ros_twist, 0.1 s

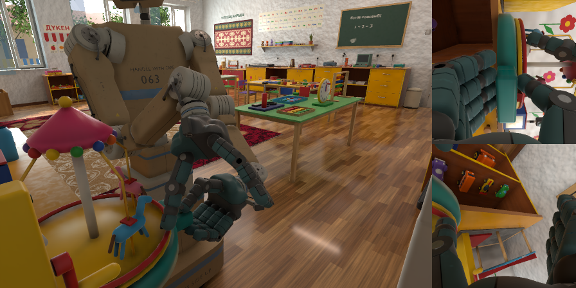R 703 -278 839, 59 -30 -75, 72 61 33, 156, tips 0 -96 180, 43 93 184, 14 93 184, -14 93 184, -43 93 184. L 579 -245 734, 6 -100 -1, 0 -1 100, 30, tips 0 34 180, 43 -23 183, 14 -23 183, -14 -23 183, -43 -23 183. Camera 1003 -554 1107, -68 65 -34, 69 72 -2

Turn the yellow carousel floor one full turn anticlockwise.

right_twist: {linear: {x: -0.144, y: 0.060, z: 0.015}, angular: {x: 0.20, y: -0.04, z: -0.04}}
right_gripper: {position: 0.156}
right_thumb: {thumb_x: 0.000, thumb_y: 0.000, thumb_z: 0.000}
right_index: {index_x: 0.000, index_y: 0.000, index_z: 0.000}
right_middle: {middle_x: 0.000, middle_y: 0.000, middle_z: 0.000}
right_ring: {ring_x: 0.000, ring_y: 0.000, ring_z: 0.000}
right_little: {little_x: 0.000, little_y: 0.000, little_z: 0.000}
left_twist: {linear: {x: 0.000, y: -0.001, z: 0.000}, angular: {x: 0.00, y: 0.00, z: 0.00}}
left_gripper: {position: 0.016}
left_thumb: {thumb_x: 0.000, thumb_y: 0.000, thumb_z: 0.000}
left_index: {index_x: 0.000, index_y: 0.000, index_z: 0.000}
left_middle: {middle_x: 0.000, middle_y: 0.000, middle_z: 0.000}
left_ring: {ring_x: 0.000, ring_y: 0.000, ring_z: 0.000}
left_little: {little_x: 0.000, little_y: 0.000, little_z: 0.000}
